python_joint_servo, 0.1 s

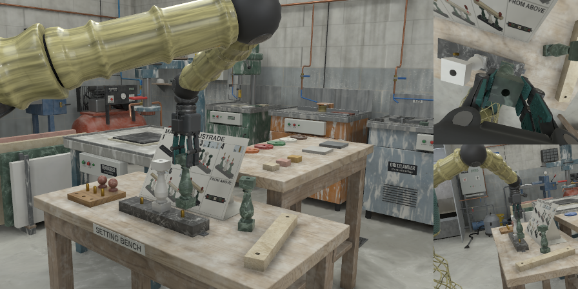R joints 113 44 57 109 -78 -70 64, 707 -192 986, -1 1 -100, -10 -99 -1, 46. Torso joints 691. Base. Camera -280 -959 1271, 82 54 -19, 55 -83 1
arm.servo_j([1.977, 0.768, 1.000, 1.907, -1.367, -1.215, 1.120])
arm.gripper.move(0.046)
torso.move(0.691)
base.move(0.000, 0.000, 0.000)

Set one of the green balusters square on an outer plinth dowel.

arm.servo_j([1.968, 0.768, 1.004, 1.926, -1.378, -1.212, 1.143])
arm.gripper.move(0.036)
